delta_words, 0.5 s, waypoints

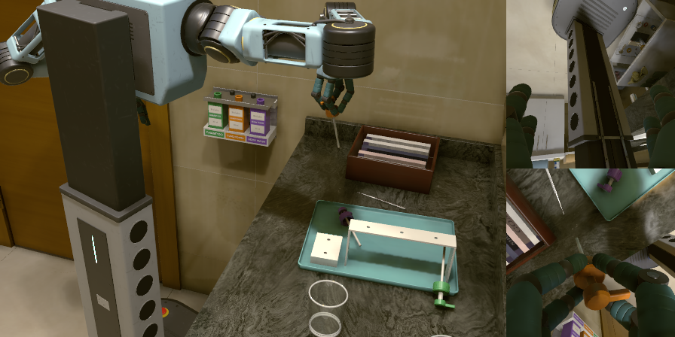R 200 571 1279, 0 100 -2, -80 -1 -60, 4, tips 19 -11 129, 19 10 130, -19 8 129, -19 -12 130. L -369 720 1488, 7 83 -56, 99 -12 -7, 112, tips 19 66 131, 19 -66 131, -19 -66 131, -19 66 131. Base. Camera 1644, 1 51 86, 100 -1 0

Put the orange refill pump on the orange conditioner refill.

R left 97 up 5 away 194 tipaway 1 ccw 33 close 4t499507497i500484493m500489495r500515493 L away 1 tipaway 0 B500500500
